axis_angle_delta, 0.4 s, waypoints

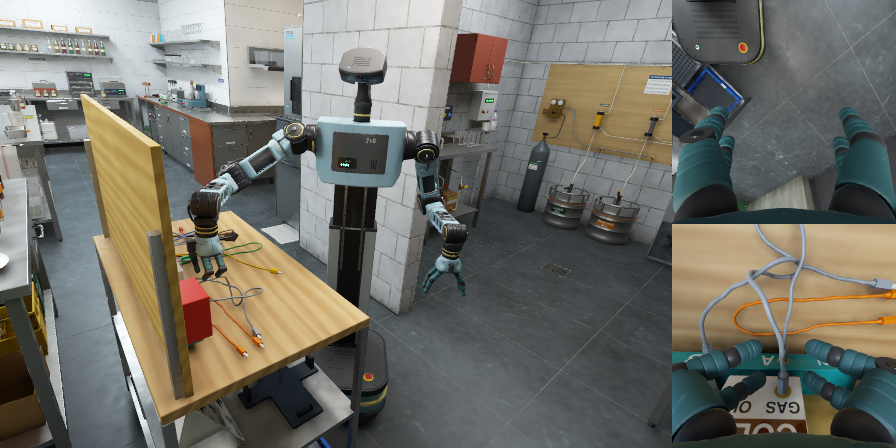R 539 -412 975, 4 -5 -100, 72 69 0, 37, tips 19 -27 111, 19 26 111, -19 26 111, -19 -26 111. L 272 339 834, 0 0 -100, 0 100 0, 112, tips 19 66 131, 19 -66 131, -19 -66 131, -19 66 131. Base. Camera 1418 -18 1540, -92 -4 -39, -6 100 5

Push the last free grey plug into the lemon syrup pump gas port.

right position: -4.2 5.2 2.0; rotation: 0.68 0.60 0.41 4.5; gripper: 3.6; thumb: 0.0 0.0 0.0; index: 0.0 0.0 0.0; middle: 0.0 0.0 0.0; ring: 0.0 0.0 0.0
left position: -0.1 0.0 0.0; rotation: -0.16 -0.99 0.00 0.1; thumb: 0.0 0.0 0.0; ring: 0.0 0.0 0.0
base: 0.0 0.0 0.0
